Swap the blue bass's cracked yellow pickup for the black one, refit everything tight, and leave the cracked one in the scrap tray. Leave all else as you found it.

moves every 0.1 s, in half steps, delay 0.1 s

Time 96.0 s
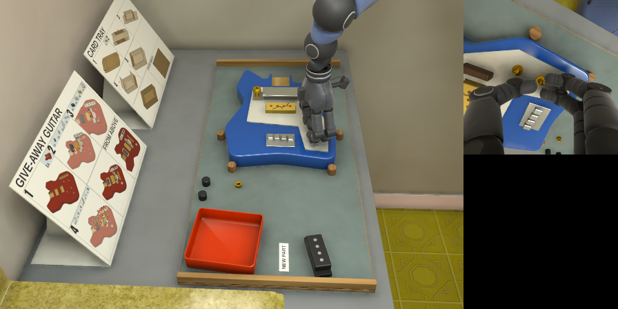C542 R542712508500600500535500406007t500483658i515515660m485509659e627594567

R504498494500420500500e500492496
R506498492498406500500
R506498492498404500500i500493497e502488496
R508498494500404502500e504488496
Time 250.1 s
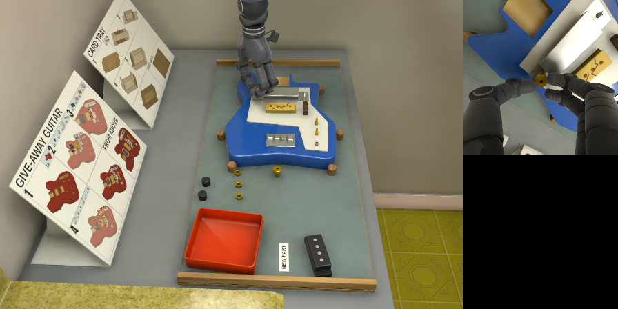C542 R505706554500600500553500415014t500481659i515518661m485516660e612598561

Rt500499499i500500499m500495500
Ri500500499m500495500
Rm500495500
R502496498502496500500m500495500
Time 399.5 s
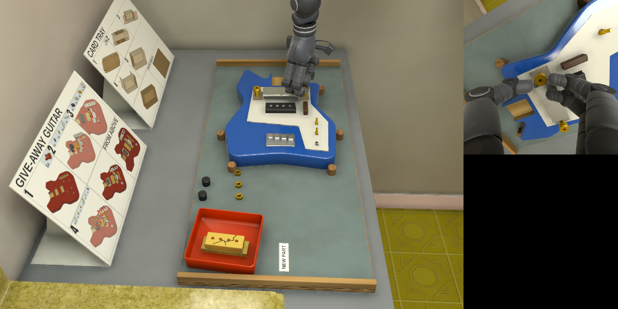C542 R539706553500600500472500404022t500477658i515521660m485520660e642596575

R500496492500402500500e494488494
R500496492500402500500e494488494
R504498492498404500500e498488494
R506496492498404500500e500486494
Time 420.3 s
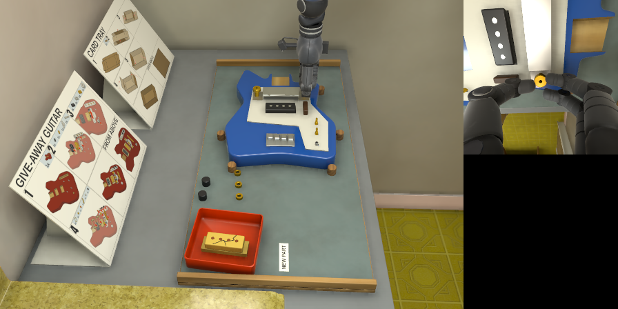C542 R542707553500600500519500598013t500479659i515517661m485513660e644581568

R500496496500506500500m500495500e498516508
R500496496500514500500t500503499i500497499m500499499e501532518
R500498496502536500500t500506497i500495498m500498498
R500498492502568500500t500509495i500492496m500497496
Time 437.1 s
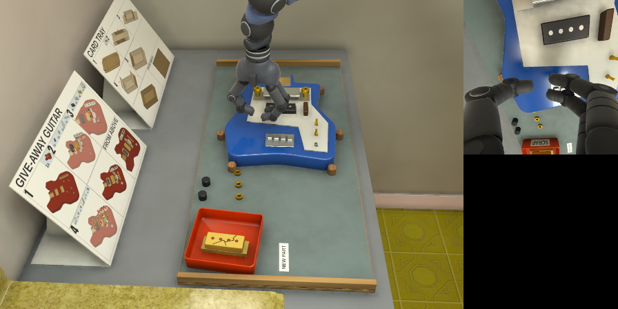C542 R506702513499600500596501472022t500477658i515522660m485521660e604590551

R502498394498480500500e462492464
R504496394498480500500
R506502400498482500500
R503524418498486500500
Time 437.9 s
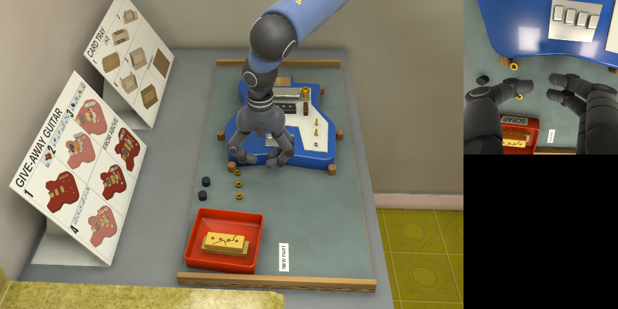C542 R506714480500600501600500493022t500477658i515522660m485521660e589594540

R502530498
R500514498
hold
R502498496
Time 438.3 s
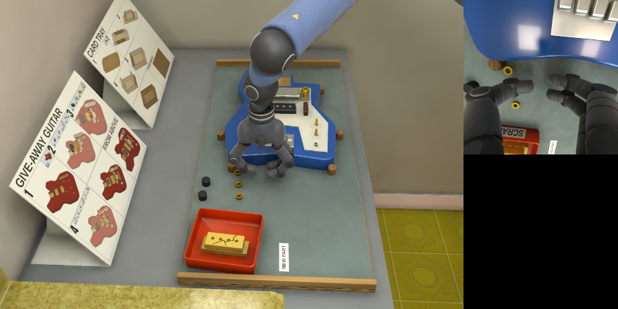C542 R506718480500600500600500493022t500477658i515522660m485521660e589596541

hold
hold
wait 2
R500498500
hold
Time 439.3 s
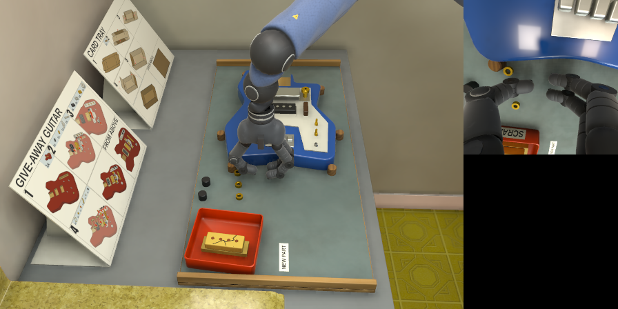C542 R504718480500600500600500495021t500477658i515522660m485521660e588596541

R462498504500490500500t500502499i500498499m500499499
R460498506500490500500t500504498i500496498m500496499
R459496508502490500500t500498501i500501501m500501501
R464494506502492502500t500501500i500498500m500499500
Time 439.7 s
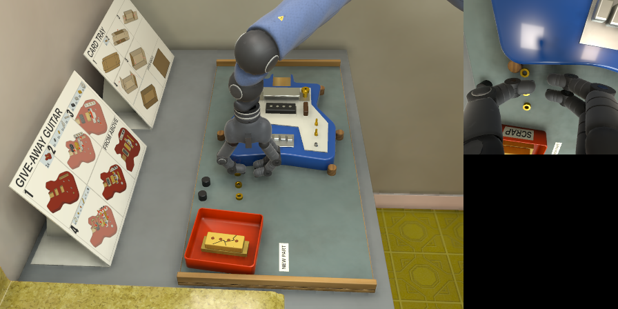C542 R496718482500600500600500502016t500480657i515519659m485518659e584597536

R470494504500492502500t500499502i500501501m500501501
R478496503m500501501
R488498499t500499501
R496498498502498500500
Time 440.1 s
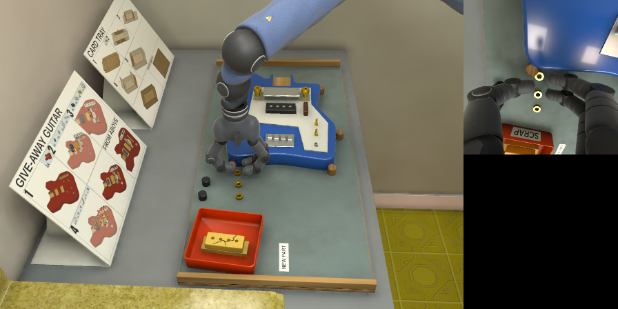C542 R491718483500600500600500506018t500479659i515519660m485519660e582597534

hold
R502496498
hold
R502502498500502502500
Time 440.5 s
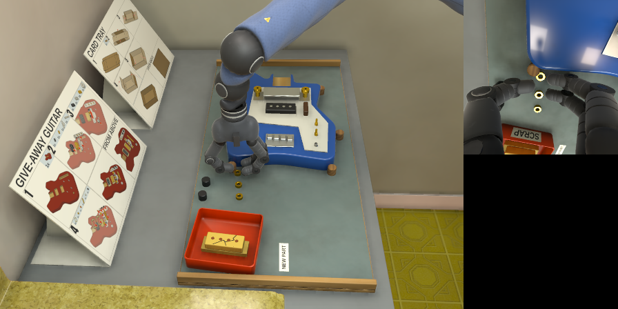C542 R491718483500600500600500506018t500479659i515519660m485519660e581597534

R500506498t500501500
R500508498500502500500
R500508498e494506496
R502508498500502500500
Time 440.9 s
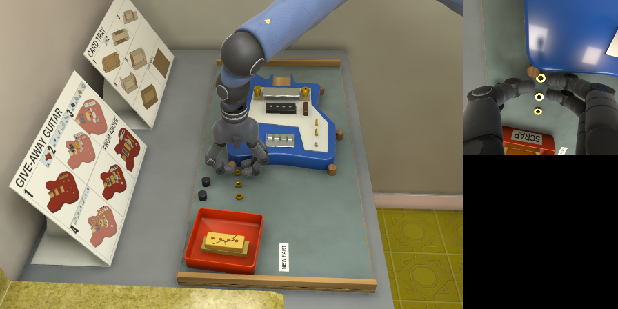C542 R491721483500600500600500505017t500480659i515519660m485519660e581598534

R502508496
R502508498
R502508498
hold
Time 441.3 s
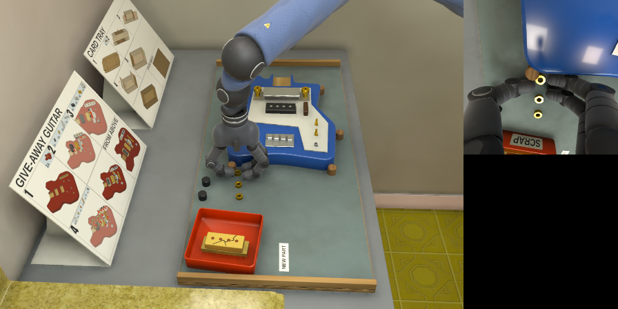C542 R491722483500600500600500504017t500480659i515519660m485519660e581599534

hold
hold
Rt500505500i500495500m500495500
R500498498
Rm500495500
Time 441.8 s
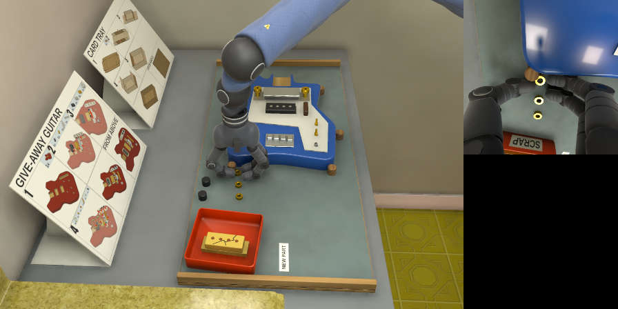C542 R491723483500600500600500504011t500483659i515516660m485516660e581600534

Rt500503500i500495500m500495500
Rt500498500i500500501m500495500
Ri500500499m500495500
Ri500501499m500495500
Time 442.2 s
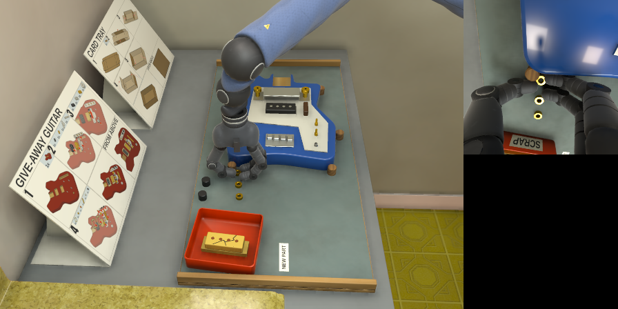C542 R491723483500600500600500504008t500483659i515515661m485511660e581600534

Rt500502499i500498499m500500499
Rt500504498i500497499m500500499
Rt500505498i500495499m500499499
Rm500499499
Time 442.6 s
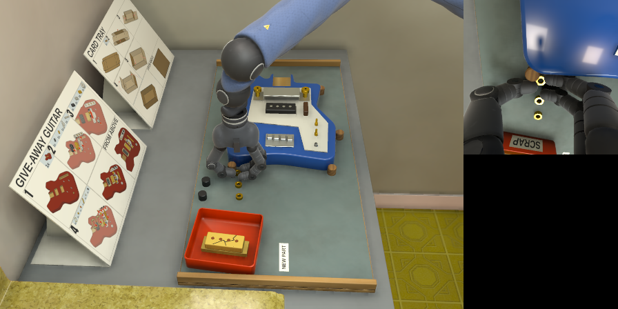C542 R491723483500600500600500504006t500484659i515515660m485509659e581600534

Ri500495498m500498499
Rt500505498
hold
Ri500494498
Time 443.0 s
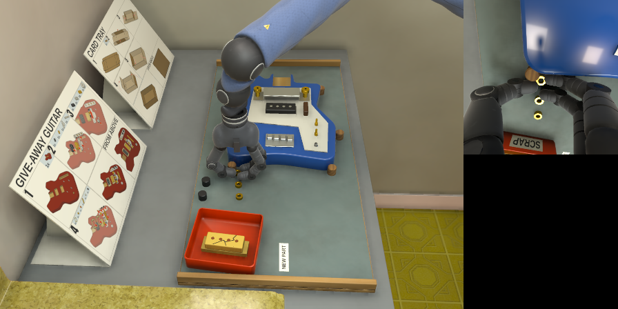C542 R491723483500600500600500504005t500484659i515515660m485508658e581600534

R502488496
R502470494
R504446494
R506426492
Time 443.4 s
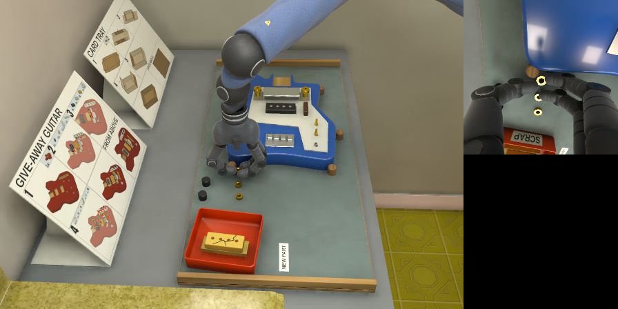C542 R491717483500600500600500504005t500484659i515516661m485508658e582596534

R518420499500494500500
R541430514500486498500e537456516
R560450530500478500500e552462535
R576476542500472500500e561478552
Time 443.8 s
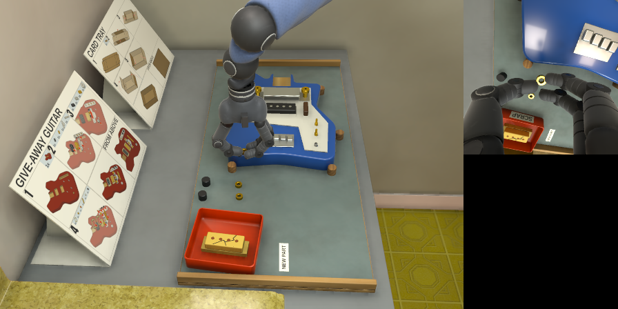C542 R501702487499600500599501517005t500484659i515516661m485508658e591587538

R581494549500470498500e565492558
R583498549500470498500e567494556
R583498549500470498500e569494554
R583496549500468498500e571496552
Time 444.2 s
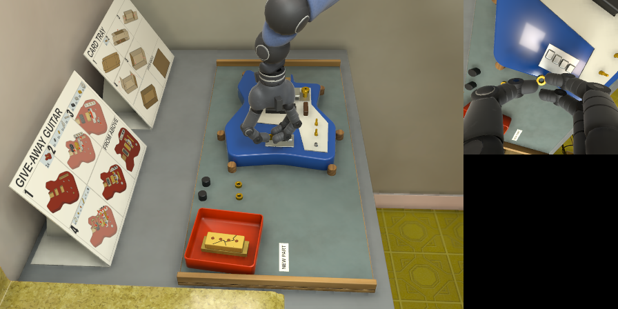C542 R517702497499600500593501536005t500484659i515516661m485508658e607584551

R583498547500468498500e573500552
R581496547500470498500e575502550
R577496547500472498500e573504546
R570498542500474498500e568506540
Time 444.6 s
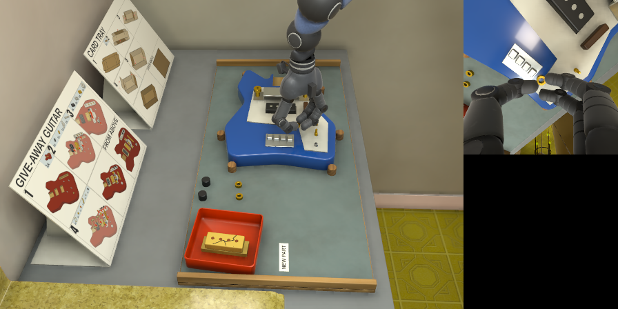C542 R535702507499600500582501557005t500484659i515516661m485508658e624584561

R562498536500478498500t500504498i500493496e560506533
R552498529500482498500e551506527
R539502520500484500500
R527508514500488500500
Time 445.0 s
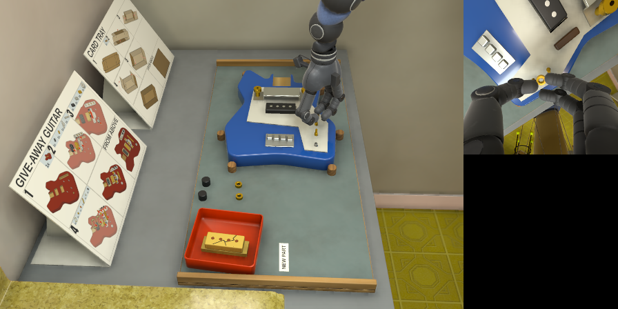C542 R546703514499600499573501568005t500484659i515515661m485508658e636584567

R518508507
hold
R502498498502500498500
hold
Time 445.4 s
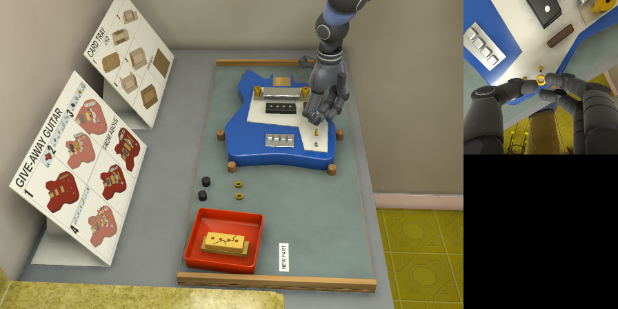C542 R549704516500600500571500570005t500484659i515515661m485508658e638585568

hold
R498498500
R496500502
R494500504
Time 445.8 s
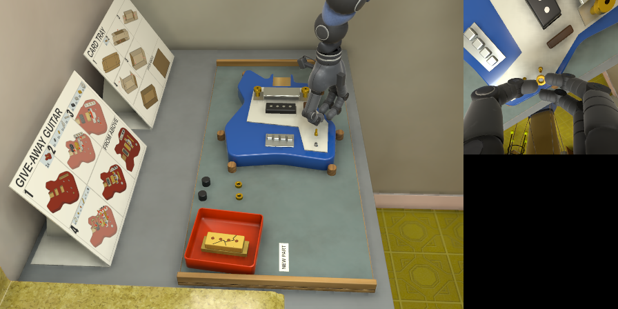C542 R548705516500600500571500570005t500484659i515515661m485508658e637585568

R492500506
R492500504
R494502502
R498506500
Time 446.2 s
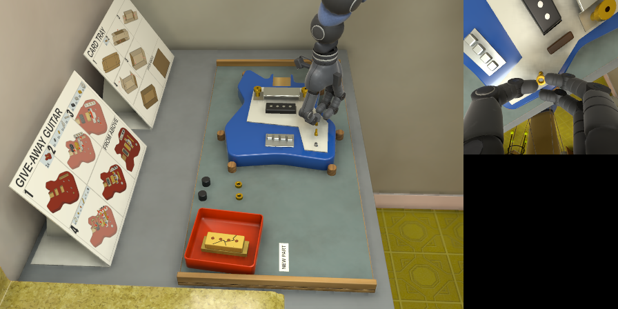C542 R546706518500600500571500570005t500484659i515515661m485508658e636586568

R500508498
R500508498500500502500
R500508498
R502506496
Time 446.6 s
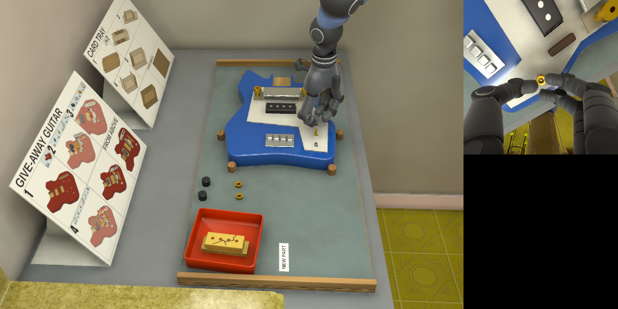C542 R546708518499600500571500570005t500484659i515515661m485508658e636588569

hold
hold
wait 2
R502498500
R500502500
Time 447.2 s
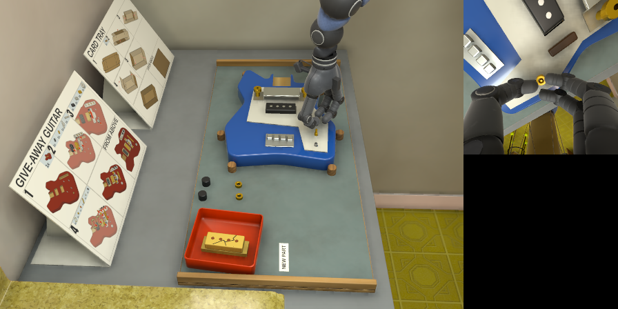C542 R546709518499600500571500570005t500484659i515515661m485508658e636588569

R500504498
R502506496
R502506496
R500508498
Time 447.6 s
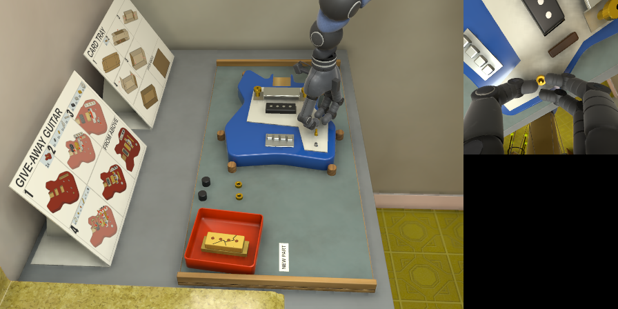C542 R546710518499600500571500570005t500484659i515515661m485508658e635589569

R500508498
R502504498
R500496498
hold
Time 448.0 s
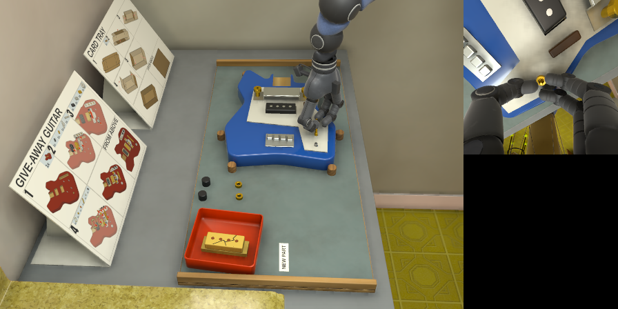C542 R546711518499600500571501570005t500484659i515516660m485508658e635589569

hold
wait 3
R500498500500510500500i500492496m500499500
R500498500500524500500t500505497m500498499
R498498498500552500500
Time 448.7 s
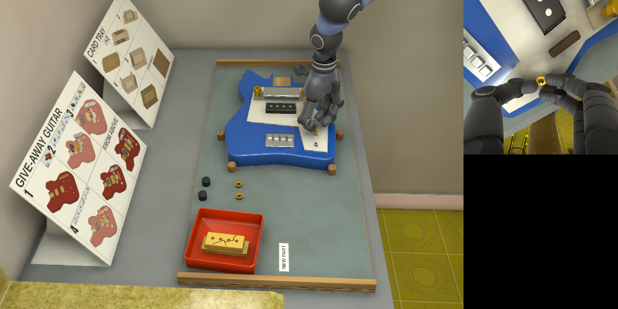C542 R546711518499600500577501564005t500484659i515515660m485507658e635590570

R496498498500580498500e494514504
R496498498500594498500
R496498498502594500500
R496498500502596500500e496516504
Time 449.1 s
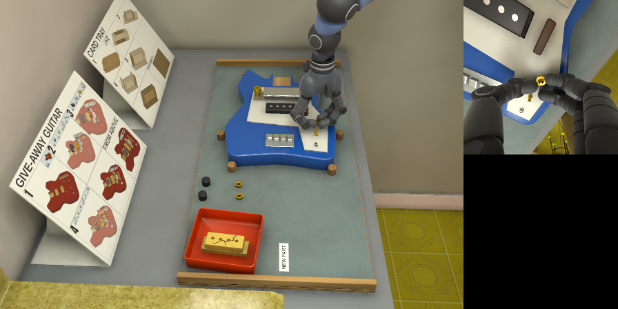C542 R545711517500600500599500514004t500484659i515515660m485506658e634593570

R496498500502598500500
R496498500500584500500t500503499i500496498
R498498500500556500500t500501500i500500501e498510504
Rt500498500i500502500m500502500
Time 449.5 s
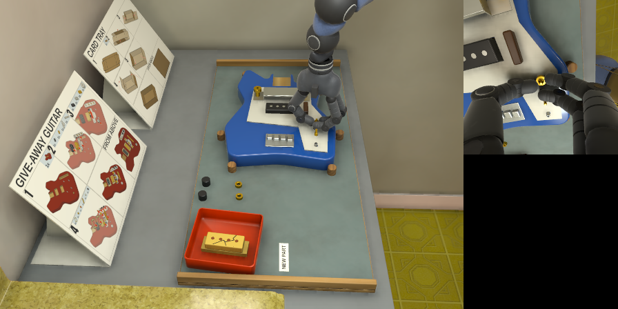C542 R544711517499600500586501449005t500484659i515515661m485506658e633595571

R502498498500494500500t500497500i500503500m500503500
R504498498500460500500t500495500i500505500m500505500
R506496498500428500500t500495500i500504500m500510501
R506496496500412500500t500498500i500501500m500509502e504490498
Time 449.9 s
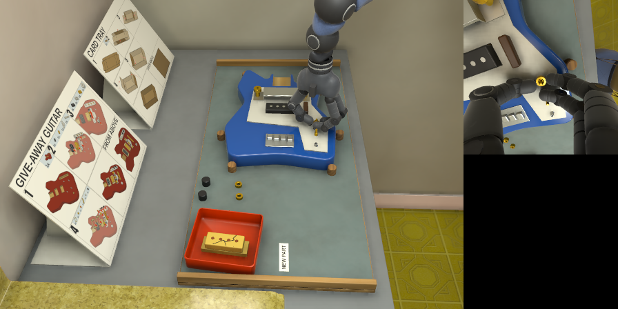C542 R544711518500600500594500465012t500480659i515519661m485509658e633594571

R508496496500406500500t500500499m500507502
R506496496500406500500m500504501e506488498
R506498500498406500500
R506498500498408500500t500505500i500496500m500497501e508490498
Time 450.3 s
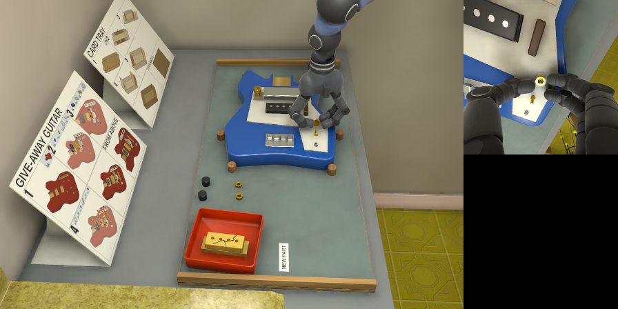C542 R546711518500600500590500543017t500479658i515519661m485518660e634591570

R506496500500434500500t500506500i500494499
R504496498500466500500m500496500
R502496498500486500500t500499500i500494500m500495500
Ri500499500m500495500
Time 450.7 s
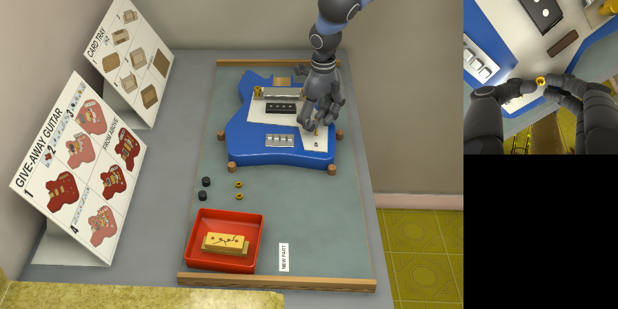C542 R546711518500600500572500570010t500483659i515515660m485515660e635590569

Rm500495500
Rm500495500
Rt500502499i500498499m500499499
Rt500505498i500496498m500499498
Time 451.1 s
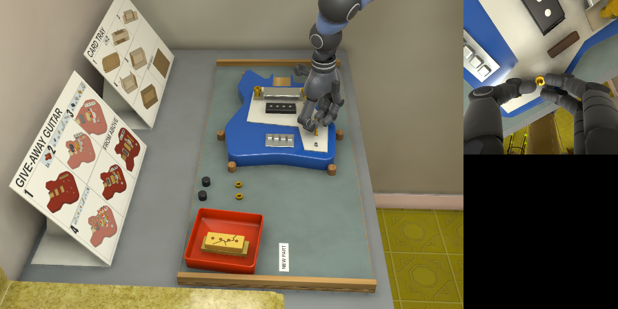C542 R546711518500600500571500570008t500482659i515514660m485509660e635590569

R500498498500504502500t500507497i500494497m500498498
R500498496500512502500i500493497
R498498496500534500500m500497499
R498498496500564498500t500507497i500492497e492510502
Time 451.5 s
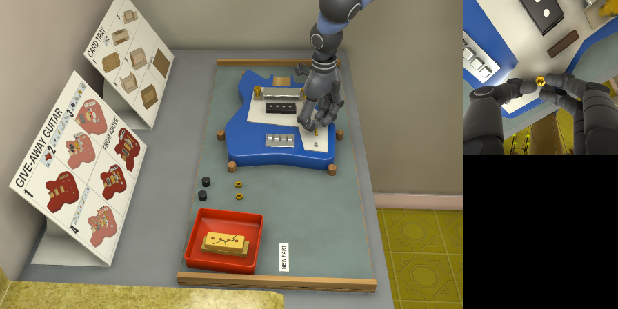C542 R546711518499600500576501565006t500483659i515515661m485507658e635591570

R496498496502586498500
R494498496502592500500
R496498498502594500500e498516506
R496500498500596500500
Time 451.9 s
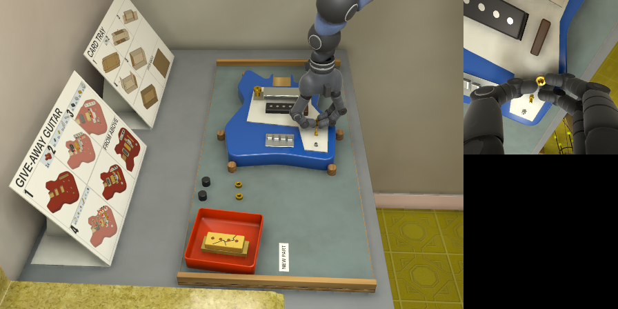C542 R545711517500600500600500507005t500483659i515515661m485506658e634593570

R494500500500594500500t500505497i500493497
R496500500500572500500t500502499i500497499e496514504
R498500498500542500500t500499500i500501500m500501500
R500498498500510500500t500497500i500502500m500502500
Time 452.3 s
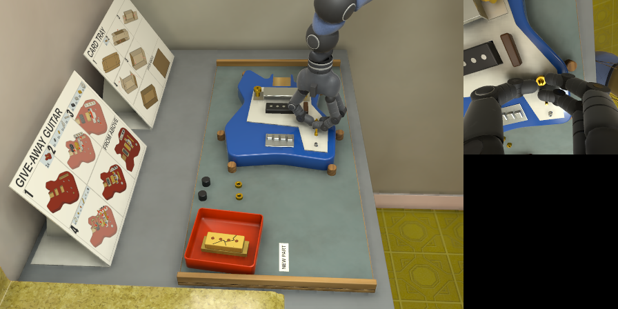C542 R544711518500600500585500448005t500484659i515515661m485506658e633595571

R502498498500482500500t500496500i500504500m500504500
R506498496500448500500t500495500i500505500m500505500
R508498496500420500500t500497500m500510501e504492498
R508496496500408502500t500499500i500501499m500509502e506488496
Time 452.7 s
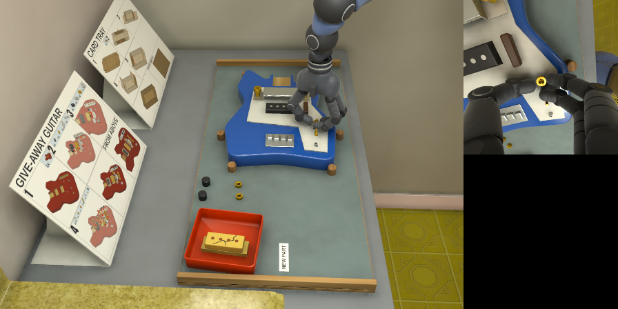C542 R544712517500600500596500471013t500479659i515519661m485510658e633594570

R506494496500404502500m500507502e506490498
R506496500500404500500i500499499m500504501
R506498502500406500500m500502501e504492498
R506498500498418500500t500507500i500494500m500496501
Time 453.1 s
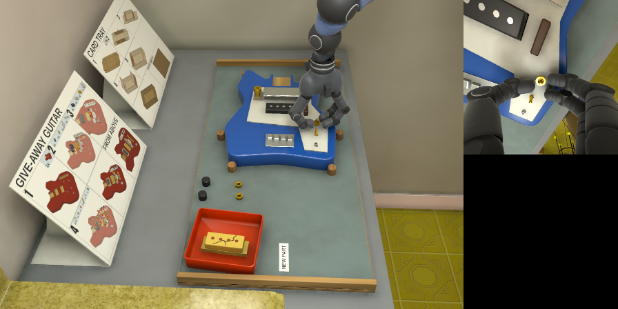C542 R546711518500600500591500542018t500479659i515520660m485518660e634591570

R504496498498448500500t500506500i500495500
R502498498500474500500i500495500m500495500
Rt500499499i500494499m500494499
Ri500499500m500495500
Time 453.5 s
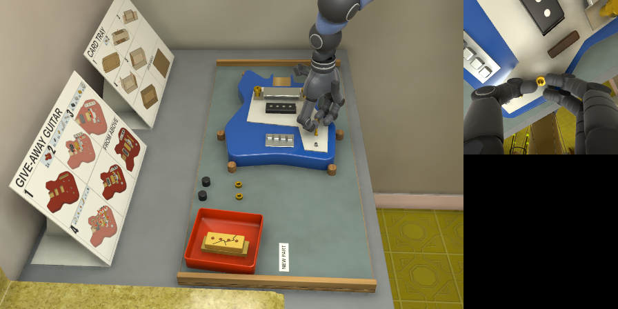C542 R546711518500600500571500571009t500483659i515515661m485514660e635590569

Rm500495500
Rt500501499i500499499m500501500
Rt500503499i500497499m500500499
Rt500504499m500500499
Ri500496499m500498499
R500496496
Rt500504498i500495498m500498499
